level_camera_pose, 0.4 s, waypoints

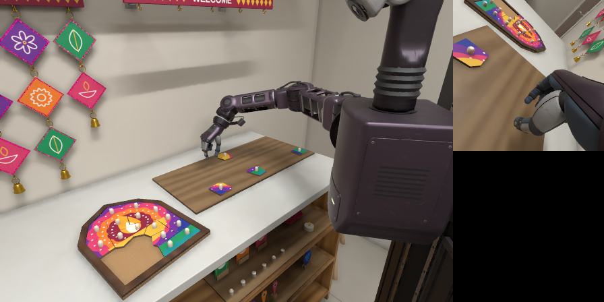R -68 426 928, -3 100 -3, -79 -4 -61, 15, tips 13 20 104, 12 59 106, 6 36 62, -8 33 56, -17 33 50. Base. Camera 1255, -1 40 91, 100 3 0
R483606482497600497421496439015t500500500i500500500m500500500r500500500l500500500 B500500500

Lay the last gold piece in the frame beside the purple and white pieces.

R498606515496600499405496469016l499500499
